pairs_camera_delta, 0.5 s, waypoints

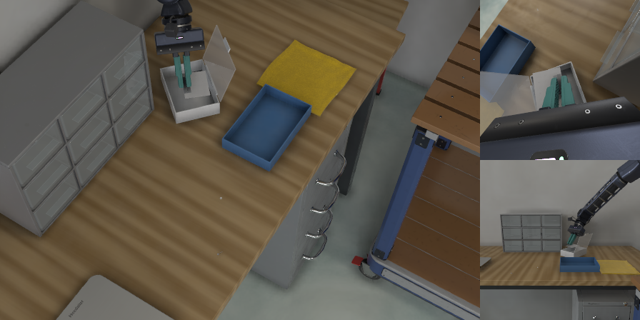R -131 -185 1655, 10 95 30, -98 14 -12, 7. Camera 1337, 1 -57 -82

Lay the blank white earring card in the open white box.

position x=-7 y=-11 z=+26 rotation rx=+0.3 ry=-4.1 rz=-5.8 grip=-1
